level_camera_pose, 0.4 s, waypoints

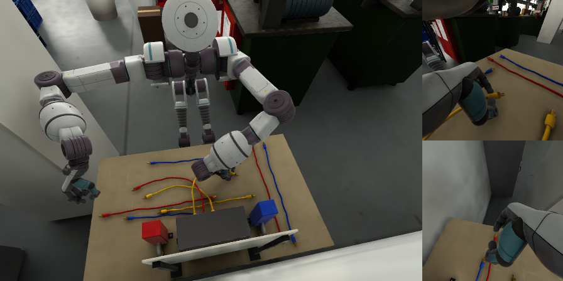R -488 863 265, 44 79 -43, -90 41 -16, 16, tips 24 33 133, 25 84 135, 9 54 93. L 146 1042 476, 49 86 -17, -35 1 -94, 1, tips 23 -41 132, 27 -71 135, 9 -54 85. Base. Camera 1069, 2 83 56, 100 -3 0
R378716316544579457410541484016t500500500i500500500m500500500 L537761369549586483465501406001t500500500i500500500m500500500 B500500500

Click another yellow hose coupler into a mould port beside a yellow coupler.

R378716316544579457410541484017i500501500 L532748361539586466444493417000t501492497i502509495m500500495
